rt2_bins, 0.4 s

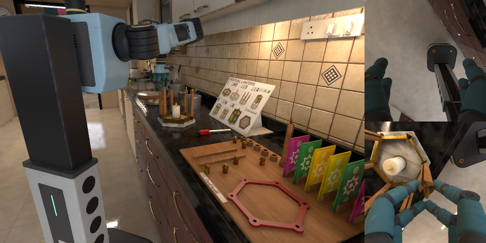R 520 -83 228, -1 -1 -100, -93 36 0, 16, tips 18 -14 130, 19 17 131, -19 5 127, -19 -6 127. L 378 252 359, 0 0 -100, 0 -100 0, 112, tips 19 66 131, 19 -66 131, -19 -66 131, -19 66 131. Base. Camera -524 -570 415, 89 31 -32, 33 -94 1

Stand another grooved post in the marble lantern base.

0 128 128 128 128 128 128 253 128 128 128 128 127 127 128 128 128 128 128 128 128 128 128 128 128 128 0 128 128 128 128 128 128 128 128 128 128 128 128 128 128 128
